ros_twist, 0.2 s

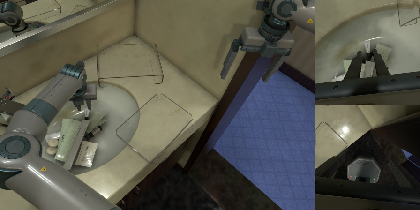R 602 22 1069, 0 0 -100, 0 -100 0, 128. L 662 579 742, 21 3 -98, 14 -99 0, 31. Camera 79 358 1614, 58 -8 -81, 1 -99 11

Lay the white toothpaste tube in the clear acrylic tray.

right_twist: {linear: {x: 0.000, y: 0.000, z: 0.000}, angular: {x: 0.00, y: 0.00, z: 0.00}}
right_gripper: {position: 0.128}
left_twist: {linear: {x: 0.009, y: 0.001, z: -0.029}, angular: {x: 0.00, y: 0.00, z: 0.00}}
left_gripper: {position: 0.031}
